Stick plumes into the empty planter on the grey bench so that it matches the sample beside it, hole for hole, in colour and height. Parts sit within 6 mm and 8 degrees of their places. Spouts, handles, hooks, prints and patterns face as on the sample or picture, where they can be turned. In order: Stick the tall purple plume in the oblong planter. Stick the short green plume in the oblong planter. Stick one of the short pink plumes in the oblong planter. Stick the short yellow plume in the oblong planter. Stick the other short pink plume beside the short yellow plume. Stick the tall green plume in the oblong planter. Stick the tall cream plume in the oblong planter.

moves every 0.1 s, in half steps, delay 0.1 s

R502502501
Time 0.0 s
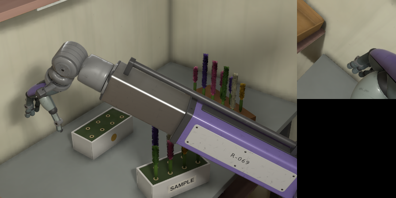C531 R426671503500600500420500559093t515490622i521603619m504605623r487605619l472601598e473632484

R502496501
R502484501e500480500
R502468501e500464500
R500456500e499450497
R500446500e497444501
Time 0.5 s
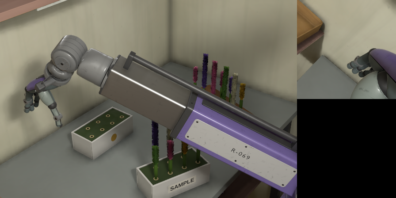C531 R426666503500600500420500559093t515490622i521603619m504605623r487605619l472601598e473628484

R502442501e500440500
R502452501e500448500
R502460501e500456500
R502458501e500454500
R502454501e500450500
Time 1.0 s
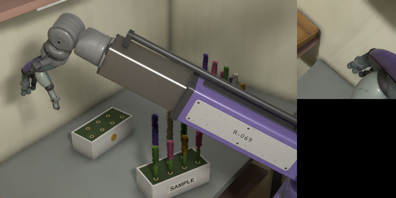C531 R426653503500600500420500559093t515490622i521603619m504605623r487605619l472601598e473615484

R502462501e500458500
R503476499e503470499
hold
hold
hold
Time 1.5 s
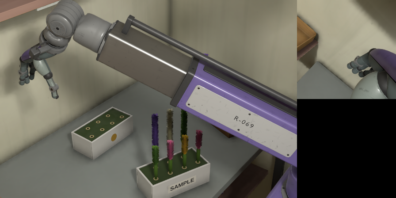C531 R426647502500600500420500559093t515490622i521603619m504605623r487605619l472601598e473607484

hold
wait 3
Ri501500500m501500500r500487503l500496502
Ri502500500r500461499l501477507
Ri502500500m502500500r502436478l506450499
Rr503444462l509442479
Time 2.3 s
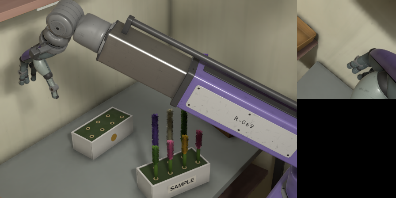C531 R426646502500600500420500559093t515490622i522603619m505605623r487590622l472595602e473607484

Rr503466461l508455468
Rl505479474
Rl502494489
Rt500501500i500499500m500499500r501499496l502498494
R510504512500502500500t500505500i500496501m500496500
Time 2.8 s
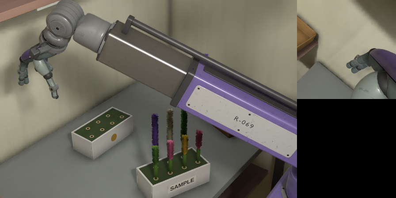C531 R426646502500600500420500559093t515490622i523603619m506605623r491532580l480533575e473607484

R523506525500506500500t500508500i500493502m500492500r500499498
R542510546500510500500t500510500i500491503m500490500
R555512559500514500500t500511500i500492503m500489500
R567516572500516500500t500511500i500491502m500489500
R574518580500518500500t500511500i500492501m500489500
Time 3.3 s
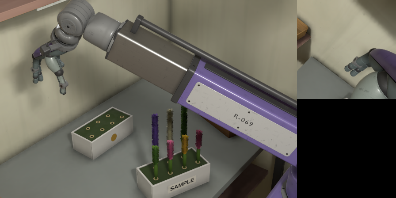C531 R433648511500600500424500565078t515501622i523594622m506594623r491531578l481532571e479609489

R578518586500520500500t500509500i500490501m500489500
R579518587502520501500t500507500i500490500m500489500
R580518585503520499500t500505500i500489500m500489500
R579520582501520498500t500505500i500491500m500495500
R577520583501520498500t500506500i500497500m500496500
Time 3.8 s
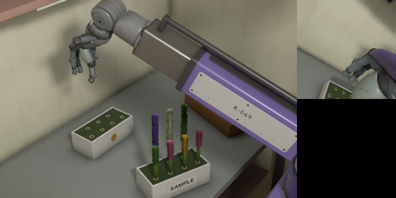C531 R453652532499600500436499576049t515514622i523579623m506577623r491531578l481532571e495614503

R577518583500520500500t500507500i500497500
R577518583500520500500t500502499i500495499m500495499r500500499l501500499
R579518582501520498500t500496500i500498500m500499500r500501500l501501500
R579518584501520498500t500498500r500500501
R579518584503520499500t500503500r500500501
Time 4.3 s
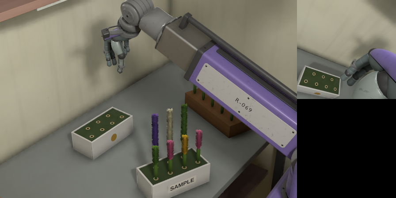C531 R473657553499600499450500587037t515520622i523571623m506571623r491531578l481532571e509618518

R577518583503520499500t501512498i500495499m500496499r500499498l501500499
R579520582501520498500t500501500i501500500m501500500r500500499l501500500
R579520582501520498500t499500500i500501500m500501500
R579520582501520498500
R578520582502520501500i500501500m500501500
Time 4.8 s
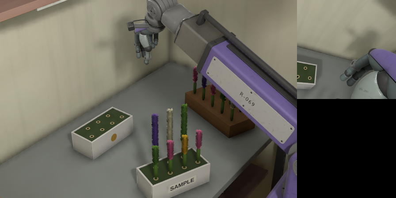C531 R493662575500600499466500594034t515523622i524572623m506571623r491532578l482532570e522621533

R578520582502520501500
R579520584501520498500
R577518583501520498500
R579520582501520498500
R579522582501520498500
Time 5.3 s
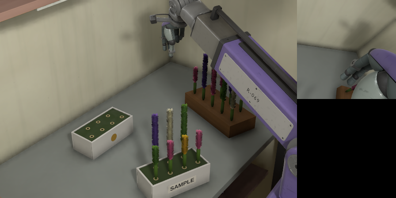C531 R513666596499600499483500599035t515522622i524573623m506572623r491532578l482532571e534625550

R578522582503520499500
R578524582503520499500
R575526578500520500500
R570526575500518500500
R560526564503516499500
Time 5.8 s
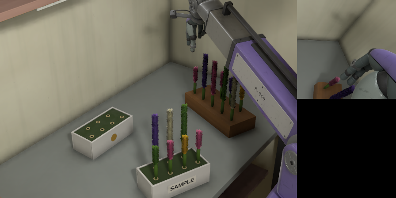C531 R534672618499600499501501600035t515522622i524573623m506572623r491532578l482532571e547629568

R550526552503512499500
R534524535501508498500
R521522522500506500500
R511516510
hold
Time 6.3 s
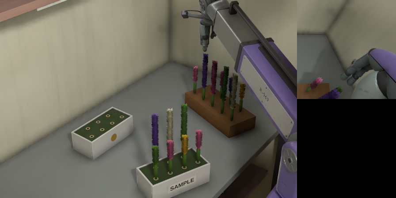C531 R545678630500600500511500599035t515522622i524573623m506572623r491532578l482532571e553634579

hold
hold
R502516501
R504534502t500501500i500499500m500499500
R502550501t500505500i500495500m500495500
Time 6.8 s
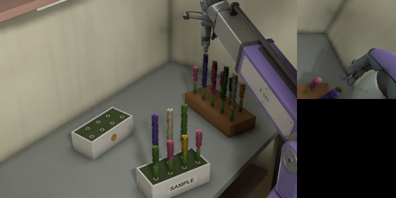C531 R545680630499600500511500599035t515522622i524573623m506572623r491532578l482532571e554636579

R500554500
R500548500i500496500m500496500
R503536499t501503500l501500500
R501522498t500499500i500499500
R500512500t500503500i500496500m500496500
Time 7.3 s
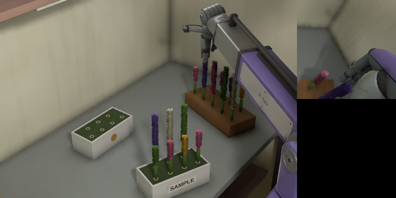C531 R546691630500600500511500599025t515527622i524567623m506567623r491532578l482532571e554645579

R500506500t500504500i500495500m500495500
Ri500495499
Rt500504500m500497500
hold
Rt501510497i499496499m500495498r500499497l501500498
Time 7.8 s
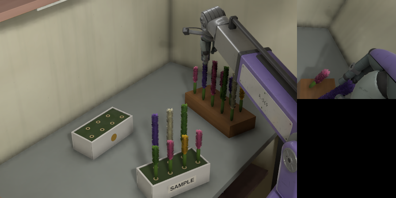C531 R546693630499600500511500599015t515532622i524562622m506562623r491532578l482532570e554647579

Rt500502500i500500501m500497500r500499500l500500501
Ri500503501m500499500l500500501
Rt500507498i499500500m500496499r500500499l501500500
Rt501516494i499495498m499492496r500499496l502499496
R500498500t501510496i499497499m499494497
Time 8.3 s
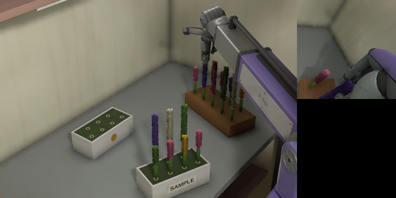C531 R546693630499600500511500599013t515534622i523563623m506561623r492531578l482532570e554647579

R500492500t500508497i500498499r500499496l502499496
R501482498t500509497i500497499r500499496l502499496
R501468498t500511496i499495499m500494498r500499496l501499496
R500456500i499495499r500499496l501499496
R500448500t500511496i499494499m500493497r500499496l501500497
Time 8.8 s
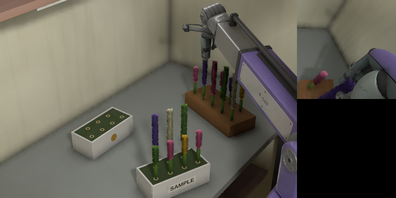C531 R546689630499600500511500599010t516536621i524562622m506560622r492529572l484530563e554643579

R500454500r500499496
R500468500
R500484500r500499496l500501498
R501494498
hold
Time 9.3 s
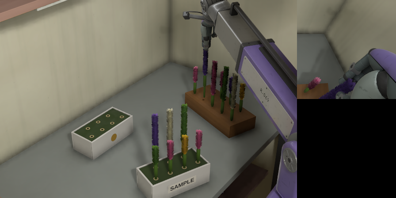C531 R546679631499600500511500599010t516536621i523562623m506560622r492528568l484530559e554635579

Rr500500497l500501499
R500502500
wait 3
R500504500
hold
hold
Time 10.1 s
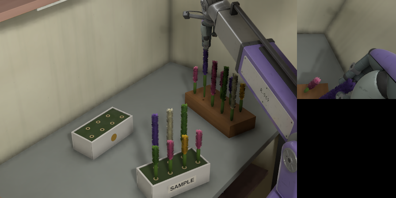C531 R546679630499600500511500599010t516536621i523562623m506560622r492528565l483531557e554635579

hold
R488496487
R473490473
R454486457501498498500
R442482446500496500500
R430478435500496500500
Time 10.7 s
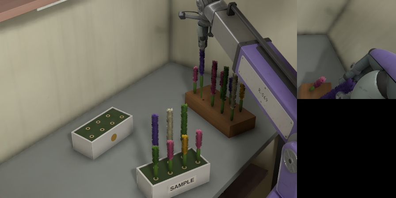C531 R541677626500600500511500599010t516536621i523562623m506560622r492528565l483531557e550633575

R423476430500496500500t499513495i499493498m500492497r500501498
R420474424500494500500t500515494i499492498m500491497
R423472421499494502500t500517493i499491498m500490496
R427472418497492501500
R432470417497492501500t501518493m500489495
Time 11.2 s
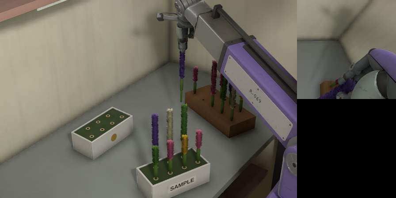C531 R521670607500600501506499600010t515536621i524561622m506560623r492528564l483531557e535628558

R436466414500494500500t502518493
R436464414500494500500
R430474418497494501500
R422488423497492501500
R414506434499492502500
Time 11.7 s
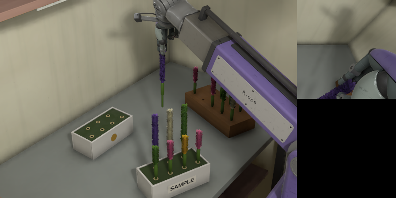C531 R504662586500600501501499600009t514536621i524560622m506560623r492529564l483531557e522622540

R408522447500490500500
R403536458498490499500
R399542465497490501500t503518493
R398544476499492502500
R398542485499494502500
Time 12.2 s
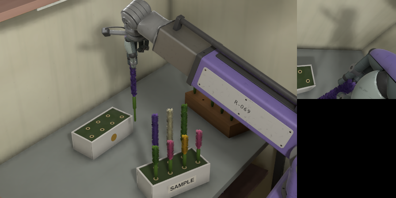C531 R480667572501600500493500600009t514536621i524560622m506560623r492529564l483531557e504626530

R395538494499498502500
R397528504499506502500
R403512519501514503500
R413500530502520501500t504518492i498492497
R432492533500522500500
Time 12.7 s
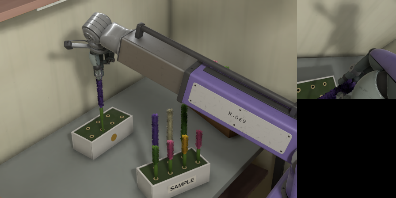C531 R453675572500600500495500600009t514536621i524561622m506560623r492529564l483531557e479631531

R449492530499520502500
R472498524501516503500
R486506515502510501500
R494508508
hold
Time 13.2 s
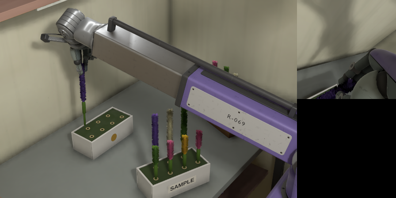C531 R441674578500600500511500599009t516536621i524561622m506560623r492529564l483531557e463630537

hold
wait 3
R503500499
hold
hold
hold
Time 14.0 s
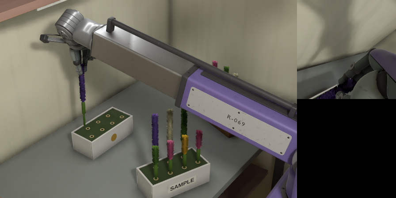C531 R441674579500600501511499599009t516536621i524561622m506560623r492529564l483531557e463630537

R510504503
R516506504
R517508502
R509506500
R504504500t502517493m499488495
hold
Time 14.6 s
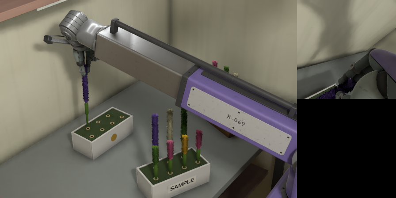C531 R443676579500600501511499599009t516536621i524561622m506560623r492529564l483531557e465631538

hold
hold
R501504498
R502506496
R501510498
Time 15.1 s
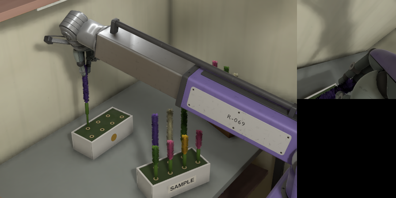C531 R444676579500600501511499599009t516536621i524561622m506559623r492529564l483531557e465632538

R501510498
R500512500
R502512501t500517493i498490498
hold
R503504499
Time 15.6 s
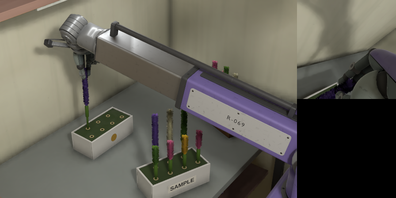C531 R443678579500600501511499599009t516536621i524562622m506559623r492529564l483531557e465634537

hold
hold
hold
R498510499
R495518497
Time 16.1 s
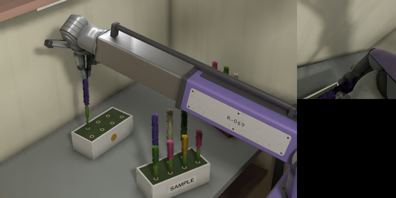C531 R444679579500600501511499599009t516536621i523561623m506558623r492529564l483531557e465634537

R491530496
R491540496
R495546497
R498544499
R500536500
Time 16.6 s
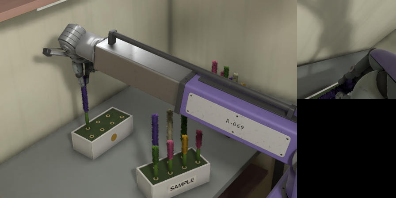C531 R442686578500600501511499599009t516536621i523561622m506558623r492529564l483531557e464639537

R500528500
hold
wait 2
R500508500t500509497i499496499m500495498
R500502500t500501500i500501500m500501500r500500499
Rt500499500r500500501
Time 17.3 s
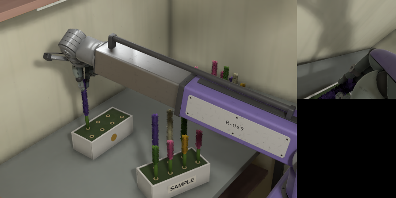C531 R442688578500600501511499599010t516535621i523561623m506558622r492529564l483531557e464643537

Rr499500500
Rt500499500i499500500m500501500r500500499
Ri500501500r500500499
Rt500495500i500505500m500506500r501500500
Rt500490500i500509500m500510500r499501506l499501504
Rt500490500i500509500m500511500l499500506
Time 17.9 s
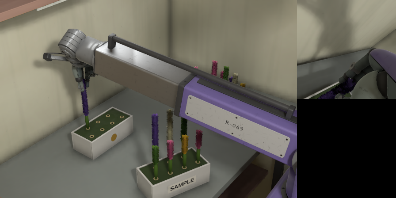C531 R441689578500600501511499599018t515531622i523565623m506563622r493528565l483531557e463643537

Rl499500510
Ri500502500r499502508l500501507
R506494501500502500500
R514482503r500501503l500501502
R529472508500504500500r500501502l500500502
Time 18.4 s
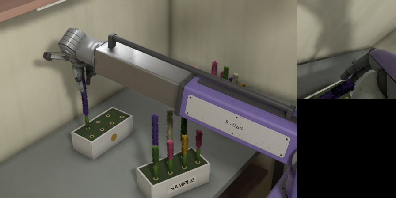C531 R442688578500600501512499599035t515523622i523573623m506572623r491531576l482532567e464642537

R552472517498506499500l500500504
R575478524498510499500
R594484532500512500500l500500502
R605492535500512500500
R608498539500512500500
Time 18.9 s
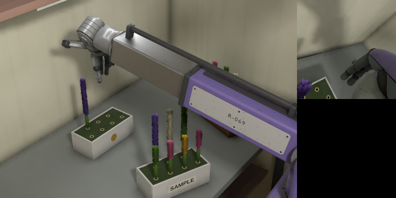C531 R459681584500600500519500598035t515522622i523573623m506572623r491532578l482532570e475637541

R606502542500514500500
R603504545501514498500
R599506552501514498500
R596508559501512498500
R593512565500512500500
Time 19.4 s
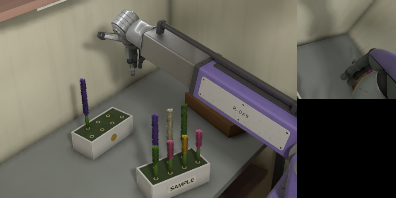C531 R483682594500600500529500596035t515522622i523573623m506572623r491532578l482532570e497637549

R592512566500512500500
R593512565501514498500
R594514563501514498500
R592516562501512498500
R592518562500512500500
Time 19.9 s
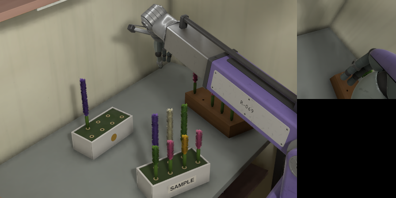C531 R510685613500600500541500591035t515522622i523573623m506572623r491532578l482532570e514639564

R592520562500514500500
R592520562503514499500
R592520562503512499500
R592522562501512498500
R590524561500512500500
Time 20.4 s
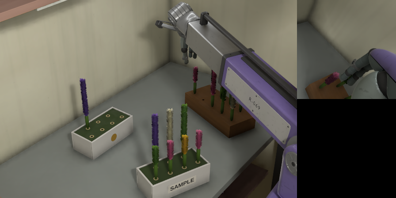C531 R533690629500600500551500586035t515522622i523573623m506572623r491532578l482532570e532643579

R585524558500512500500
R575524551501510498500
R560526541501508498500
R546526530503506499500
R530526520
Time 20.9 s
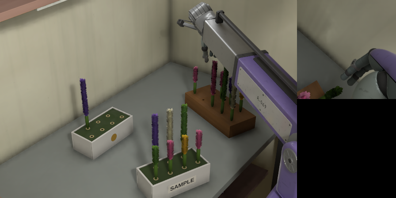C531 R552696642500600500558501581035t515522622i523573623m506572623r491532578l482532570e547648593

R517520511500502500500
R505512503500502500500
R501504498
hold
hold
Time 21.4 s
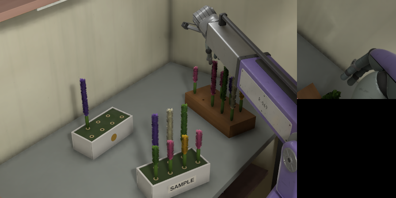C531 R556699644500600500560500580035t515522622i523573623m506572623r491532578l482532570e550652596

hold
hold
hold
R498502499
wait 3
R504516497
R504530496t500501500i500499500m500499500
R504544496t500505500i500496500m500496500
